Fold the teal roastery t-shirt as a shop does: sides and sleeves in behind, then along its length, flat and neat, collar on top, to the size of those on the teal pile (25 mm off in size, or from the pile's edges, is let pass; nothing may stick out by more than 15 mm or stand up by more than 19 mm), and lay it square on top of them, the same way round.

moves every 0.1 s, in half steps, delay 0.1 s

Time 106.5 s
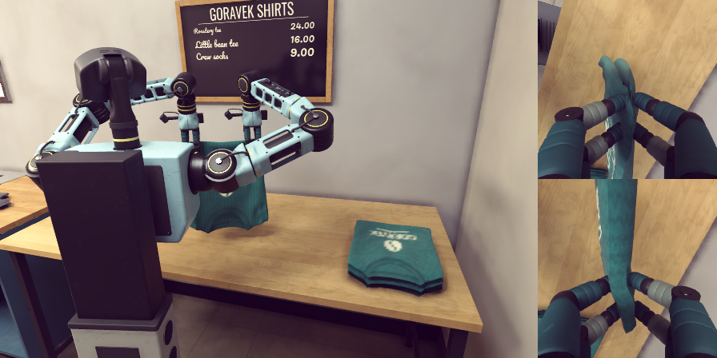C520 R487574538496597526487474596002t518488628i519507628m481510629r481491629e535550470 L435574531496597525487475596002t519512629i519494627m481492628r481509628e362535517

B481441461
B480438460
B479437459
B478436459
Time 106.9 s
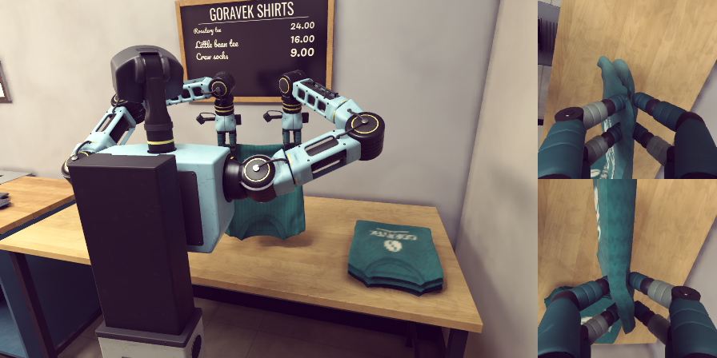C520 R522574519499597526497474597002t518488628i519507628m481510629r481491629e562550446 L469574518499597526497474597002t519512629i519494627m481492628r481509628e395535512

B478436459
Rm500466476 B479437459
B479438460
B480440461
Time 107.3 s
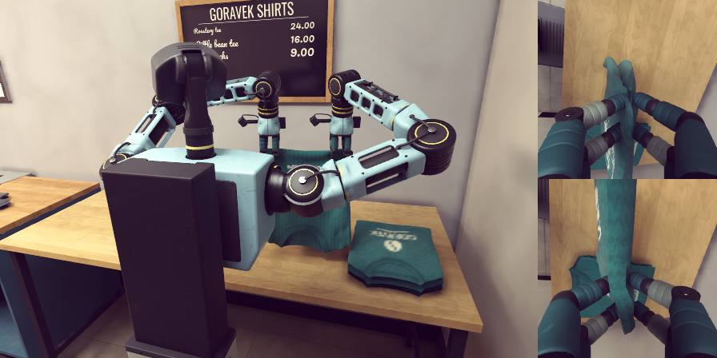C520 R557574494502596526509474596002t518488628i519507628m481510629r481490629e587550416 L504574499502597526509474596002t519512629i519495627m481492628r481509628e430535502

B481442463
B483446465
B484450468
B485454471
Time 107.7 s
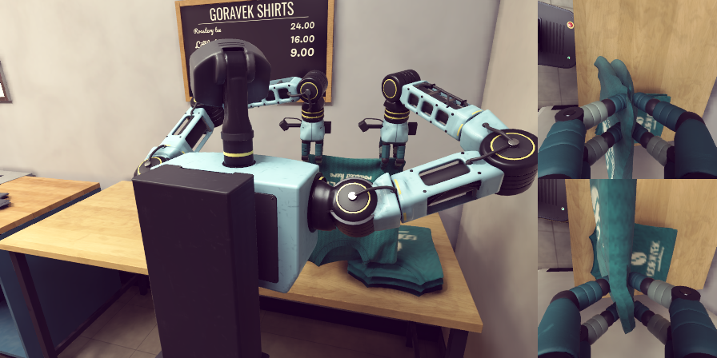C520 R586574467505597526520474595002t518488628i519507628m481510629r481490629e608550388 L534574478504597525520474595001t519512629i519495627m481492628r481509628e460535490

B487459474
B489465477
B491471481
B493477485
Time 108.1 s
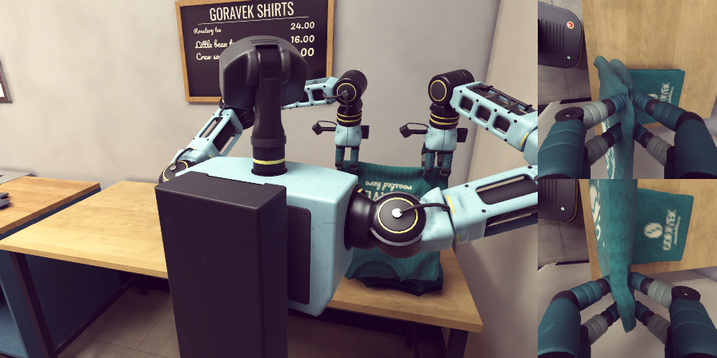C520 R605574447507597525527474593002t518488628i519507628m481510629r481490629e620550366 L554574461506597525527474593001t519512629i519495627m481492628r481509628e481535479

B495484490
B497491494
hold
hold
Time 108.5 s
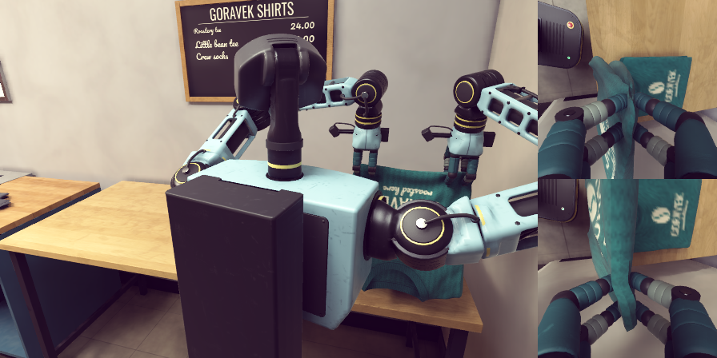C520 R612574437508597525530474592002t518488628i519507628m481510629r481490629e625550356 L562574454507597525530474592001t519512629i519495627m481492628r481509628e489535474

hold
hold
hold
hold
